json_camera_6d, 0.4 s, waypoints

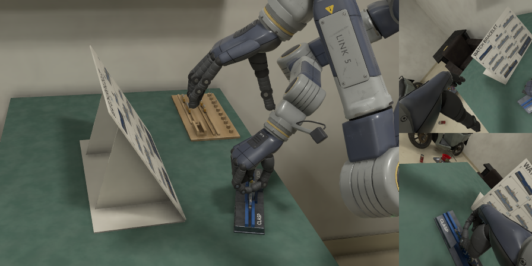R 106 128 1164, -7 88 46, -90 14 -40, 0, tips 18 38 106, 19 51 108, 6 44 66, -10 41 59, -22 40 53. L 54 -53 876, -4 90 44, 99 10 -13, 96, tips 15 12 123, 21 -106 124, 4 -106 125, -13 -107 122, -28 -104 102. Base. Camera 676, 3 -90 -44
{"right": {"position": [0.106, 0.128, 1.164], "rotation": [0.421, 0.444, -0.791, -0.905, 0.140, -0.403], "gripper": 0.000, "thumb": [0.018, 0.038, 0.106], "index": [0.019, 0.051, 0.108], "middle": [0.006, 0.044, 0.066], "ring": [-0.010, 0.041, 0.059], "little": [-0.022, 0.040, 0.053]}, "left": {"position": [0.054, -0.053, 0.876], "rotation": [0.163, -0.430, 0.888, 0.986, 0.103, -0.131], "gripper": 0.096, "thumb": [0.015, 0.012, 0.123], "index": [0.021, -0.106, 0.124], "middle": [0.004, -0.106, 0.125], "ring": [-0.013, -0.107, 0.122], "little": [-0.028, -0.104, 0.102]}, "base": [0.000, 0.000, 0.000]}

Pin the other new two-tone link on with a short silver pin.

{"right": {"position": [0.106, 0.135, 1.169], "rotation": [0.421, 0.444, -0.791, -0.904, 0.141, -0.403], "gripper": 0.000, "thumb": [0.018, 0.041, 0.105], "index": [0.019, 0.048, 0.106], "middle": [0.006, 0.044, 0.066], "ring": [-0.011, 0.041, 0.059], "little": [-0.021, 0.040, 0.053]}, "left": {"position": [0.054, -0.053, 0.875], "rotation": [0.163, -0.429, 0.889, 0.986, 0.104, -0.131], "gripper": 0.096, "thumb": [0.015, 0.012, 0.123], "index": [0.021, -0.106, 0.124], "middle": [0.004, -0.106, 0.125], "ring": [-0.013, -0.107, 0.122], "little": [-0.028, -0.104, 0.102]}, "base": [0.000, 0.000, 0.000]}
